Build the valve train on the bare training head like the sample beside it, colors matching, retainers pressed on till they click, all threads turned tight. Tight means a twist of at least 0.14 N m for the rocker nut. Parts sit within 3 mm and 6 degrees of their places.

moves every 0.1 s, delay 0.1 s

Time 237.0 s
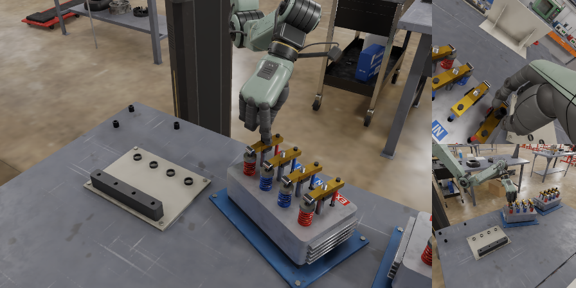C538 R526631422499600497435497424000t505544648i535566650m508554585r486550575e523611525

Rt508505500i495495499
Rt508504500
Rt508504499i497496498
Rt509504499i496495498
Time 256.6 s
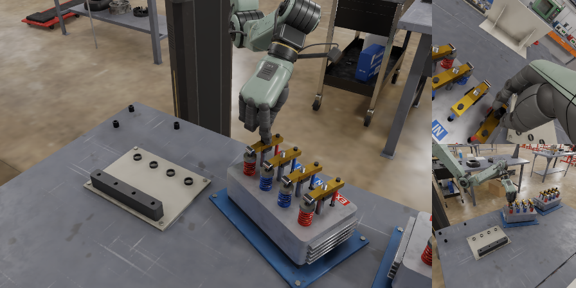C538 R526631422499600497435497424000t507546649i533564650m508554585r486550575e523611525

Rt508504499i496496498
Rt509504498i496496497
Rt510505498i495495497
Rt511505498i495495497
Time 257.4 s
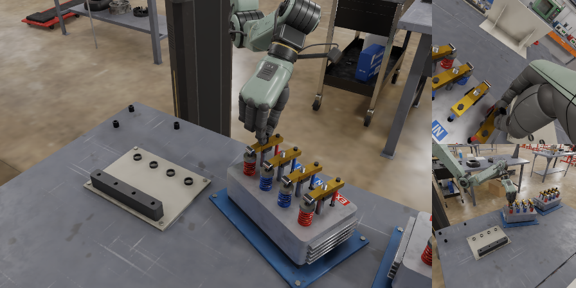C538 R526631422499600497435497424004t518540649i523571651m508554585r486550575e523611525

Rt502496499i499504499
Rt501495499i499504499
Rt497497500i503503500
Rt490500500i508500500
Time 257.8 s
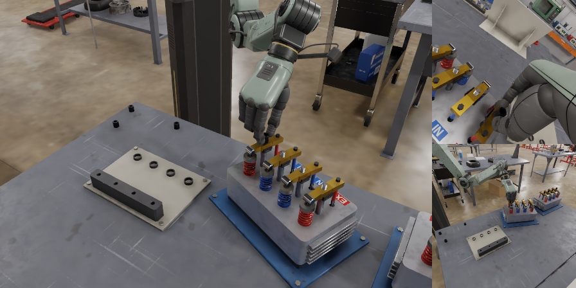C538 R526631422499600497435497424009t520536648i521574650m508554585r486550575e523611525

Rt486505500i513495500
Rt487508500i512493500
Rt494509500i506492500
Rt502509500i499492499
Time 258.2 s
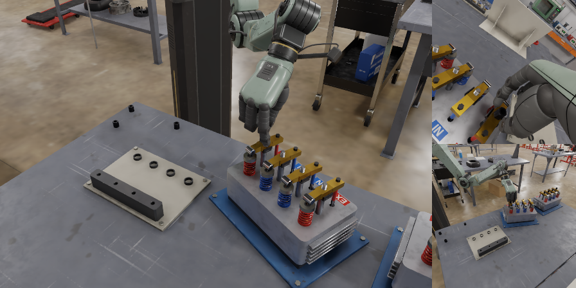C538 R526631422499600497435497424002t505540649i535570650m508554585r486550575e523611525

Rt507510499i494490498
Rt509506500i495493498
hold
Rt508504499i497496498
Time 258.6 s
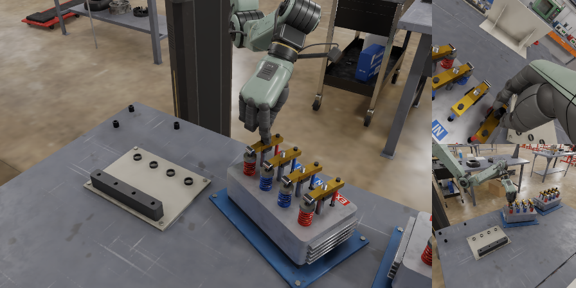C538 R526631422499600497435497424000t508545649i532565650m508554585r486550575e523611525

Rt509504499i496496498
Rt510504498i495496497
Rt510505498i494495497
Rt511506497i495494497
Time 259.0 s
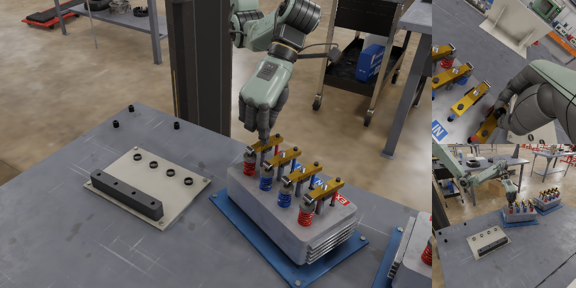C538 R526631422499600497435497424000t511542649i528568650m508554585r486550575e523611525

Ri495493497
Rt509509498
Rt504500500i498501500
Rt503498500i500503500
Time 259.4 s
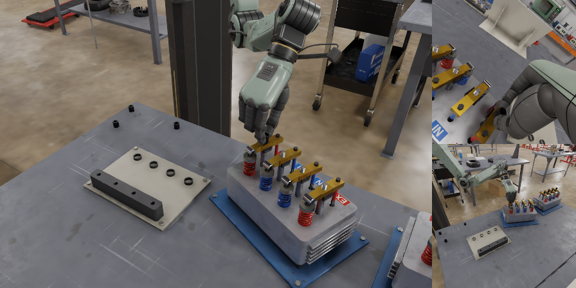C538 R526631422499600497435497424004t518539649i521571650m508554585r486550575e523611525

Rt502496500i500505500
Rt499496500i501503500
Rt493499500i506501500
Rt487503500i511496500
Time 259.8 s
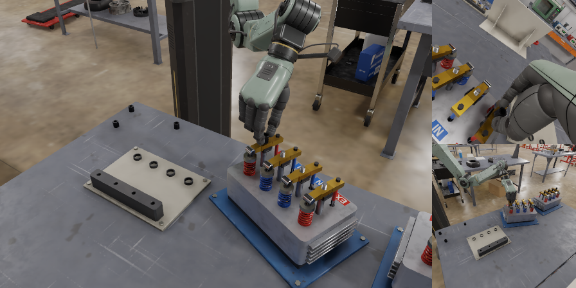C538 R526631422499600497435497424010t520535649i522575650m508554585r486550575e523611525

Rt486507500i513493500
Rt491508500i508492500
Rt499509499i502492499
Rt505509499i496491498
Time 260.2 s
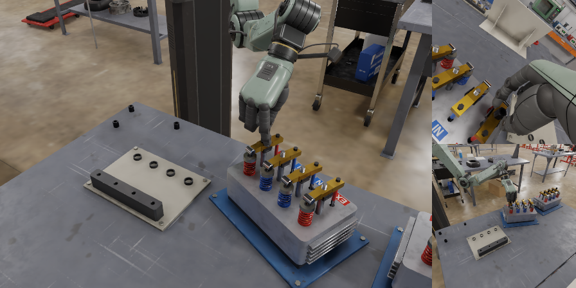C538 R526631422499600497435497424000t505542649i536568650m508554585r486550575e523611525

Rt508509499i495491498
Rt508505500i496495499
Ri496496498
R500501500t509504499
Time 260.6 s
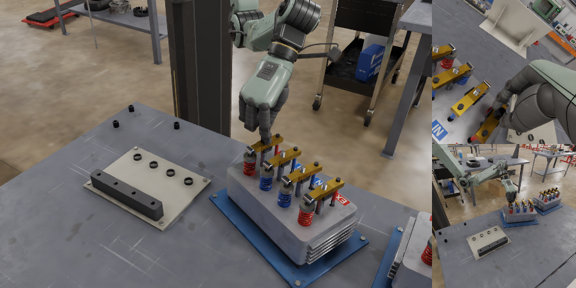C538 R526631422499600497435497424000t508545649i532564650m508554585r486550575e523611525

Rt509504498i495496497
Rt510505498i495496497
Rt510506498i494495497
Rt510507498i495494498
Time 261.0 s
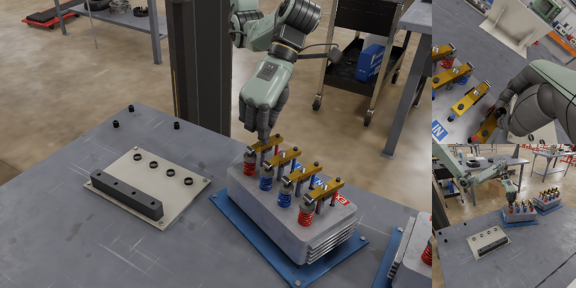C538 R526631422499600497435497424001t512542649i527569650m508554585r486550575e523611525

Rt510508498
hold
Rt504498500i499501500
Rt503495499i499504499
